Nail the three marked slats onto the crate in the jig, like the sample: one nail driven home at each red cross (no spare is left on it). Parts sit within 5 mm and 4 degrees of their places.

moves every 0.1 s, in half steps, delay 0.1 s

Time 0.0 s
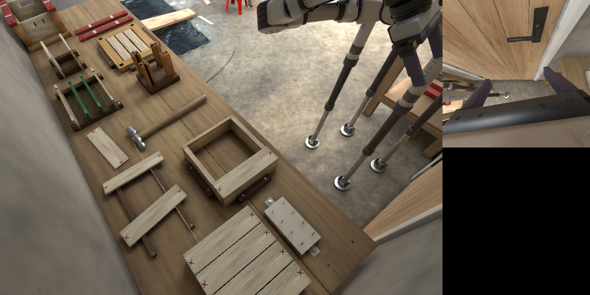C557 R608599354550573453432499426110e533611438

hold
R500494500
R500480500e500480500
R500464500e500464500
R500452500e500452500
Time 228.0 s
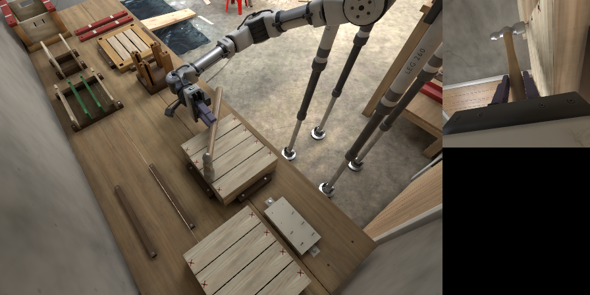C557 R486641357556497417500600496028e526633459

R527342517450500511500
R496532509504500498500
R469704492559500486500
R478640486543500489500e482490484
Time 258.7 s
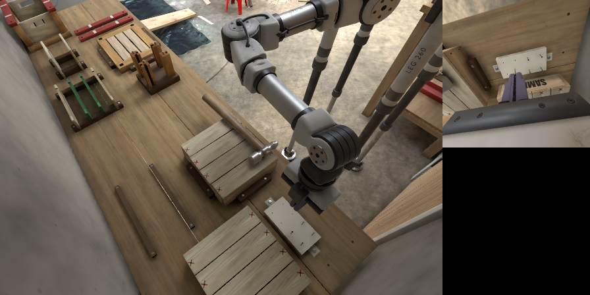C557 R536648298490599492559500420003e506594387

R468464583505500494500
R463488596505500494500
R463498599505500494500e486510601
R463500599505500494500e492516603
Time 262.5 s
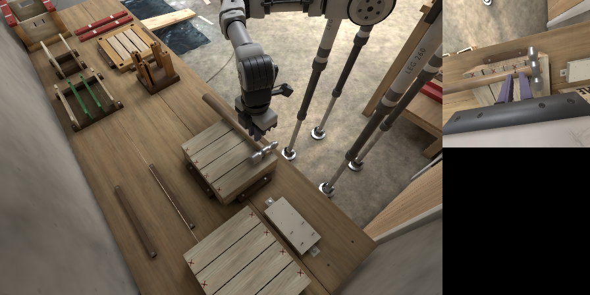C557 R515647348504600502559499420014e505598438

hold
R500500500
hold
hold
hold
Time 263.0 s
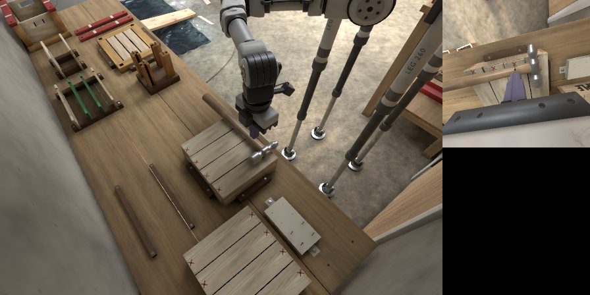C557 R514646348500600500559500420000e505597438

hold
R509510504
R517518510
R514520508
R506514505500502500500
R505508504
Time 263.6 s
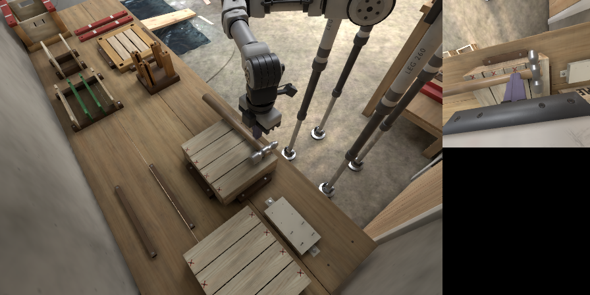C557 R516648349500600500559500420000e505599439

R505508506
R504508505
hold
hold
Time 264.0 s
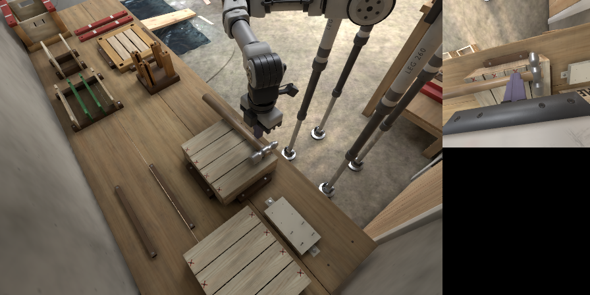C557 R517649350500600500559500419000e506599440

hold
hold
R500512500
R502518501501500498500
R502524501
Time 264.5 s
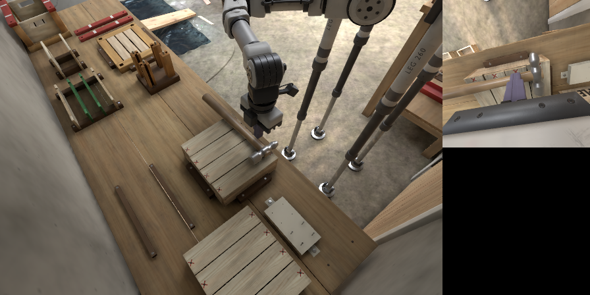C557 R517649350500600500559500419000e506599440

R500528500
R500532500502500497500
R499534502
hold
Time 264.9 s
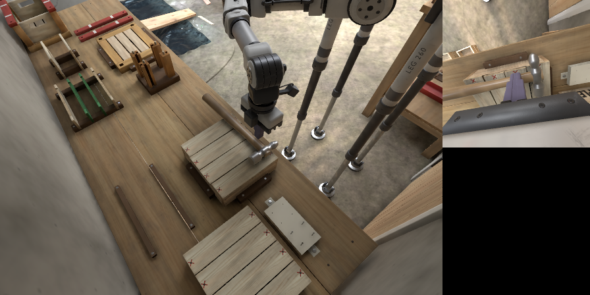C557 R518649350501600500559500419000e506599440

hold
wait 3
R497530500
hold
hold
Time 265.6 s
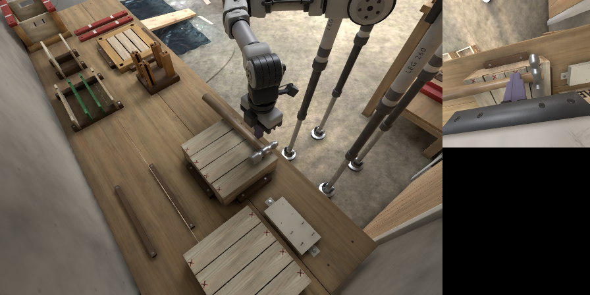C557 R518649351501600500559500419000e506599440

hold
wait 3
R497534500
R497536500
R497538500
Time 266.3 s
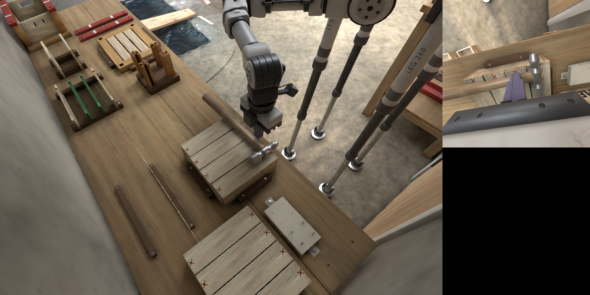C557 R517649351501600500559500419000e506599440

R498540499502500497500
hold
hold
R499542502
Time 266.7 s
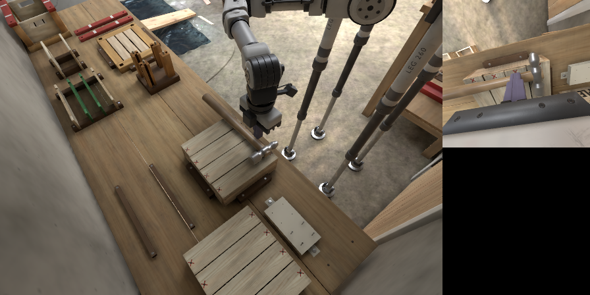C557 R517649350502600501559499419000e506599440

R497504498500500500510
R498504499500500500505
hold
hold
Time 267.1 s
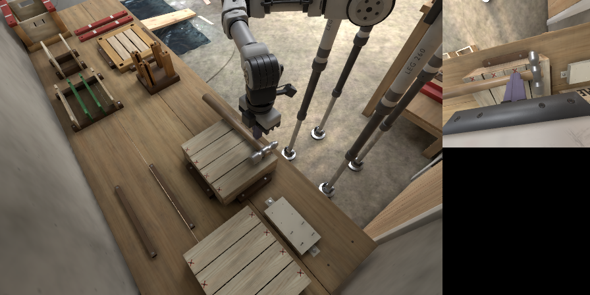C557 R517649350502600500559499419000e506599440

hold
R498500499500500500514
R498492499
R500486500502500501500
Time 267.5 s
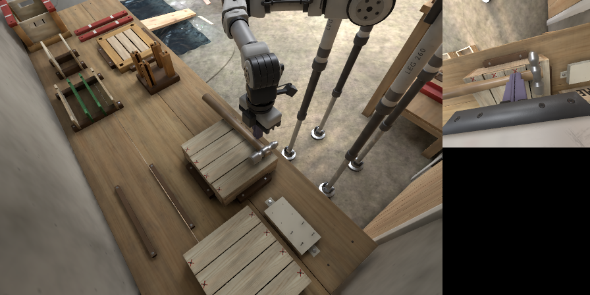C557 R517648350501600500559499419000e506599440

R500482500
R500488500
R500496500500498500500
hold
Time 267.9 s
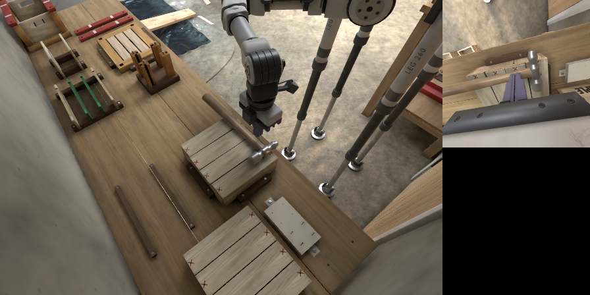C557 R517646350501600501559500419000e505597440

hold
R500500500500500500486
hold
hold
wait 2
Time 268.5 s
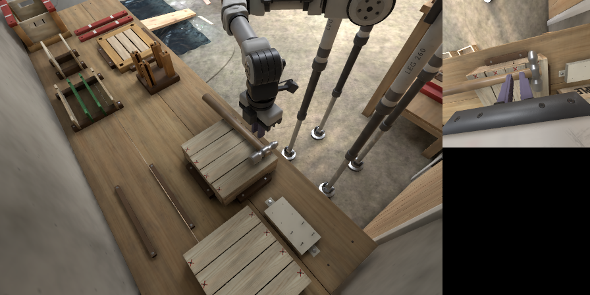C557 R517646350501600501560500420014e505597440

hold
hold
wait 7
R494502495499502502500
R487502493
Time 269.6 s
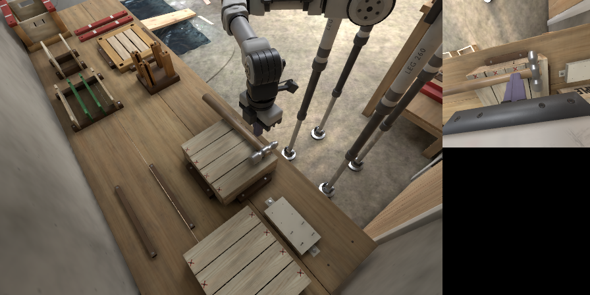C557 R517646350501600501560500420000e505597440

R489502495
hold
hold
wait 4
R517510514500500500513
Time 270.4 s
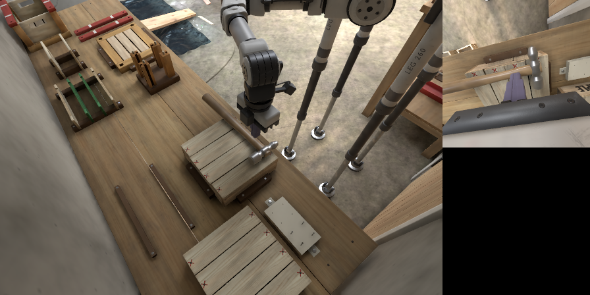C557 R515646349500600500559500419000e505597439

R530522527
R530536527
R518542516
R510546507e506528512
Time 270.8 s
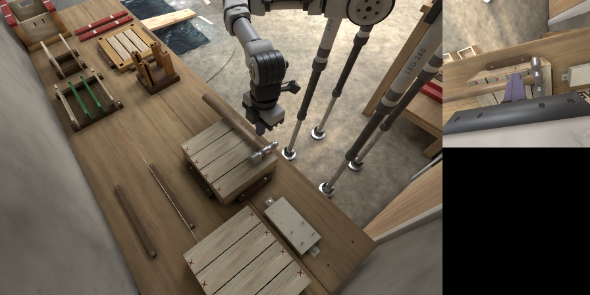C557 R519650353500600500559500419000e506599443

R503542502e505528506
R500528500
hold
R500502500
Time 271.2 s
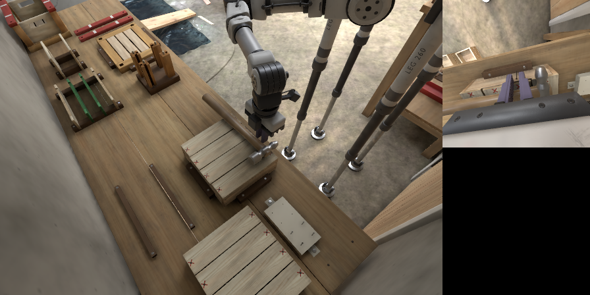C557 R521658354500600500559500419013e507603444

hold
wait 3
R497508500496500505500
R497516500494498508500
R496516499495498506500
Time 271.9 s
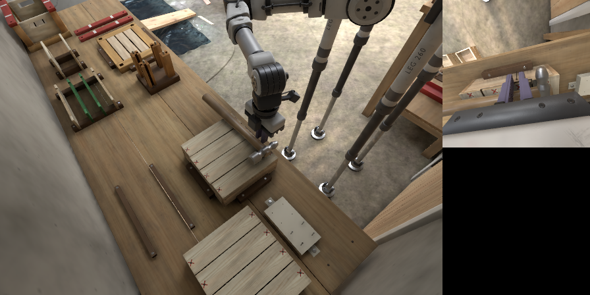C557 R520659354499600500559500419013e508604444

R495510496498500503500
hold
hold
hold
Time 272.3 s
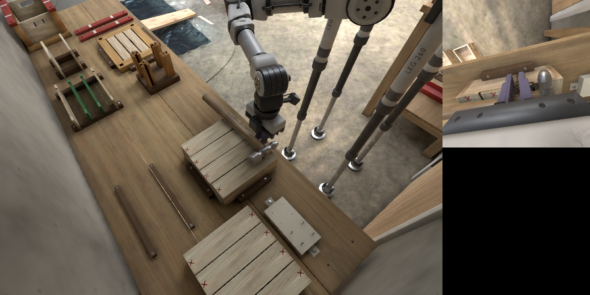C557 R520661354496600498559500419013e508605446

hold
R495500496
hold
hold
R497500498
R497500498499500502487
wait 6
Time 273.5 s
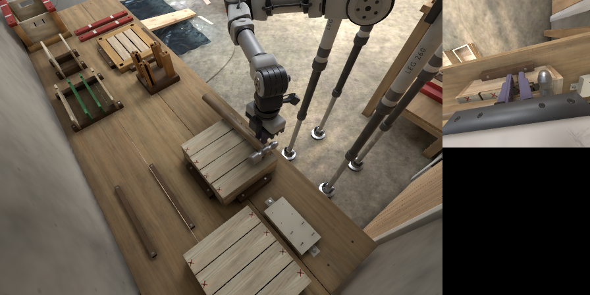C557 R520661354496600498559500419012e508605445

hold
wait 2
R498496499
R500494500
R500490500
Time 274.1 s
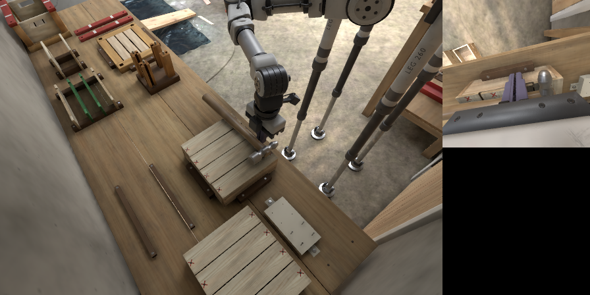C557 R520661354496600498559500419003e508605446

R502486501
R502486501
R502486501
R500486500
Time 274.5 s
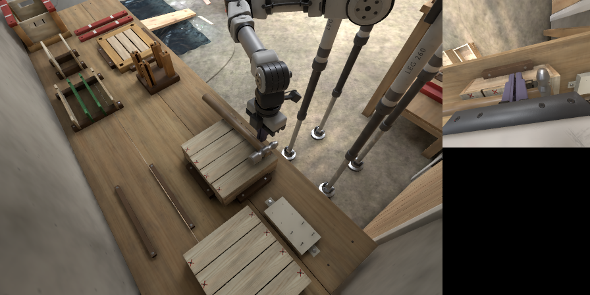C557 R521658354496600497559500419003e508603446

R500486500
R500490500
hold
hold
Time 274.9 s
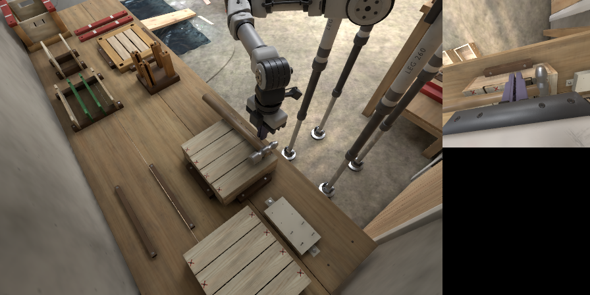C557 R521656354496600497559500419003e508602446

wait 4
R500484500499500504500
R499466502501500508500
R497458500503498510500
R493464500504498508500
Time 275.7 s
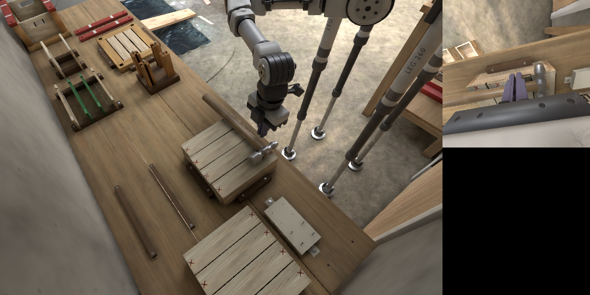C557 R520652354492600498559503420003e507600445

R484478498e497490490
R477492498500500503500
R484500498
hold
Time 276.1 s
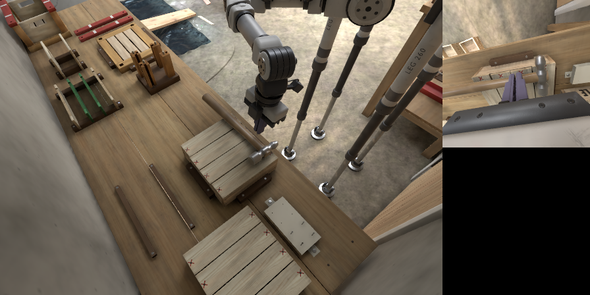C557 R517648354489599499560506420003e507597444

hold
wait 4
R504506491501500498500
R507512483504500495500
R506512485
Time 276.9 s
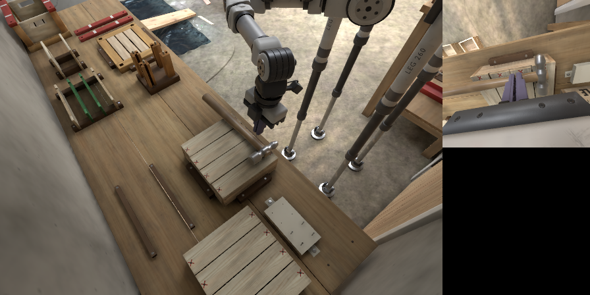C557 R517648353490599499560506420003e506597443

R503508492
R500504500
R500504500
hold
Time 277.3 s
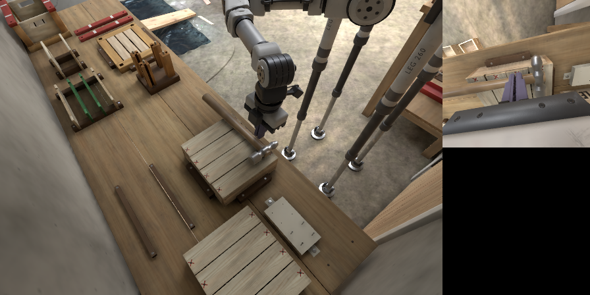C557 R518650352491600500560506420003e506597441

R500502500500500500511
hold
hold
hold
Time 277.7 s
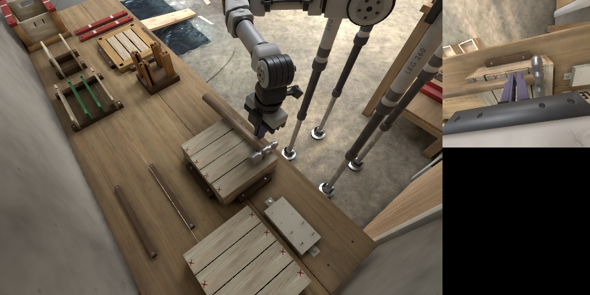C557 R518650352491600500560506420012e506597441

hold
hold
R500484500
R498472499500500500487
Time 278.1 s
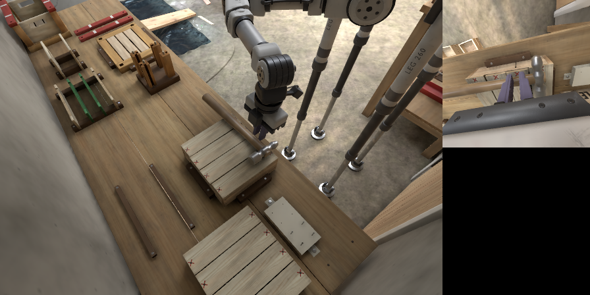C557 R518650352491600500560506420014e506598441

R490476493499500494500
R485488487499502487500
R482496484499502487500
R483498486500502490500
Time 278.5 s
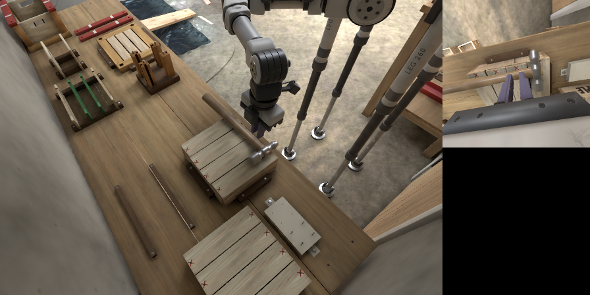C557 R516646350497600500559502420010e505596440

R491498491499500494500
R497498498500500497500
hold
hold
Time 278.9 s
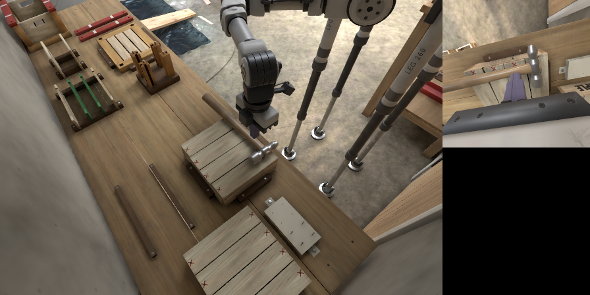C557 R514646348500600500559500419000e505597439

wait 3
R532500501
R563502501
R584502504
R582506502e497512480
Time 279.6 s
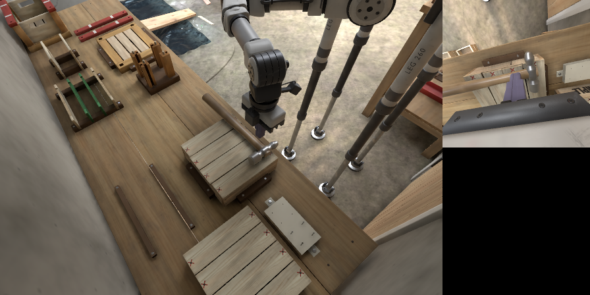C557 R520646349500600500559500419000e505597438

R565520502
R540536502
R516546502
R506546499
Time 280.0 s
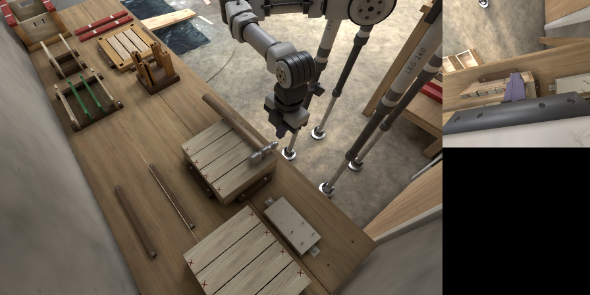C557 R533650349500600500559500419000e504600435

R498530499
R497510498
R495500496
R495500496
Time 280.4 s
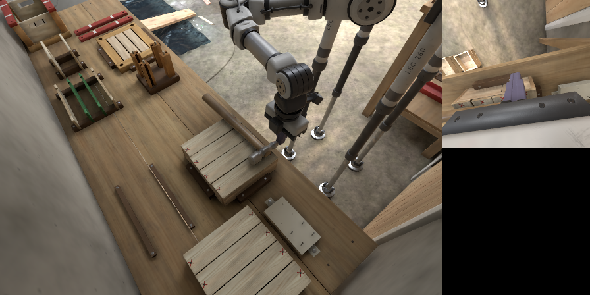C557 R534656349500600500559500419000e505603436

R495500496
R495500496
hold
hold
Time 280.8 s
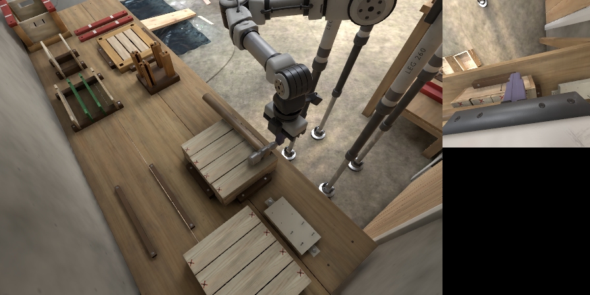C557 R533656348500600500559500420000e505602435

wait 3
R493502513499500502513
R487504528498500503500
R476506540495500506500
R469510539493500510500
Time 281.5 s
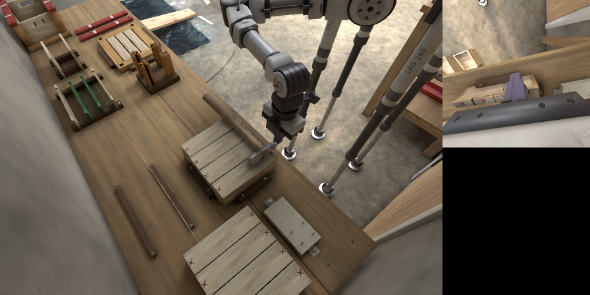C557 R532656351499600499559500419000e506602438

R463514528494500508500e519508548
R465516511495500506500
R466516495
R472514485
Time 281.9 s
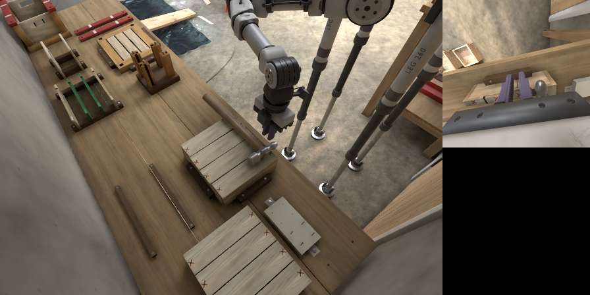C557 R525659356494600495559500419013e509603448

R481508486
R491504491
R495500496
R497500498
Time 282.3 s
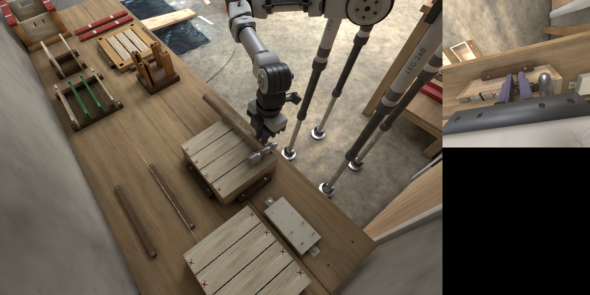C557 R521661354493600495559500419013e509604447

R497500498
hold
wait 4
R498500499499500502487
hold
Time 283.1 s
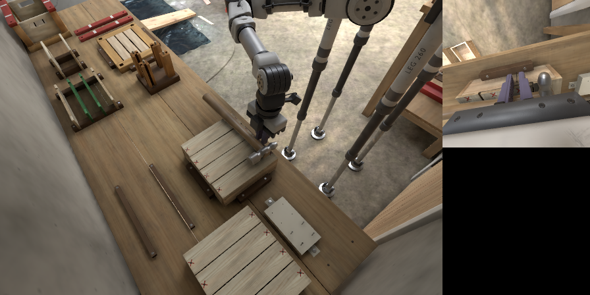C557 R520661354494600495559500419013e508604447

hold
hold
hold
hold
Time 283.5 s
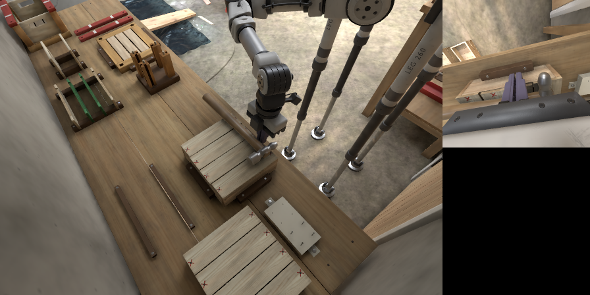C557 R520661354493600495559500419003e508604447

R500496500
R500490500
R499478502500500503500
R499468502
R500460500499500504500
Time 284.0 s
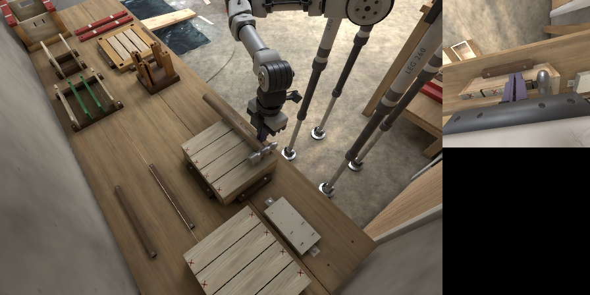C557 R520658354492600495559501419003e508602447

R500456500498500506500e497480500
R497458500e498486499
R493464500499500504500e498484503
R484480498e499488502
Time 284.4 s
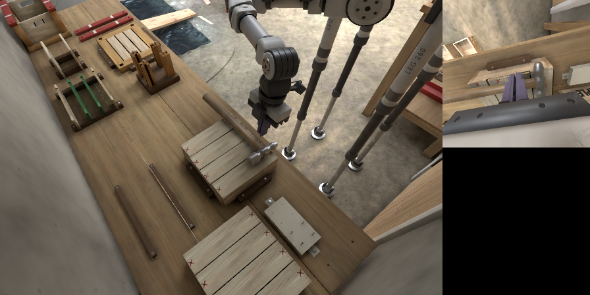C557 R520649354489599494559502419003e508598447

R478494499
R483500500
hold
hold
